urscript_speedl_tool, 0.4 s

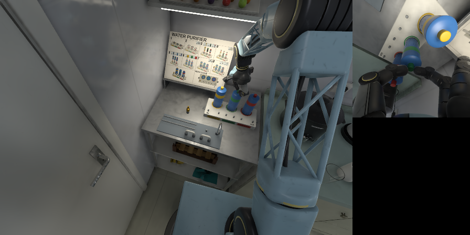R 371 681 692, 22 98 4, -26 1 97, 11, tips 0 -19 157, 30 117 164, 0 15 159, -30 121 160. Base. Camera 1674, 0 81 59, 100 0 0

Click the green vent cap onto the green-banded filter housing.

speedl(in_tool([0.000, 0.000, 0.000, 0.00, 0.00, 0.00]), a=5)
rq_move(255)
set_thumb([0.000, 0.004, -0.001])
set_index([0.000, -0.008, 0.004])
set_middle([0.000, -0.004, 0.000])
set_ring([0.000, -0.022, 0.014])
set_base([0.000, 0.000, 0.000])
